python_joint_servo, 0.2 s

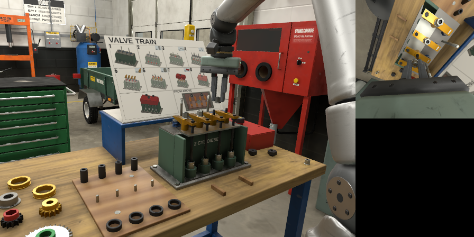R joints 28 22 11 89 -4 69 -142, 535 -182 225, 0 0 -100, 82 57 0, 16. Torso joints 460. Base. Camera -55 367 366, 80 -54 -26, -55 -83 4
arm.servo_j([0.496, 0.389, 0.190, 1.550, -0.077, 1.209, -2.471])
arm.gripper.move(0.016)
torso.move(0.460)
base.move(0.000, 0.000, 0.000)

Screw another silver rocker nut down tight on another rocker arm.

arm.servo_j([0.489, 0.402, 0.205, 1.565, -0.086, 1.181, -2.508])
arm.gripper.move(0.000)
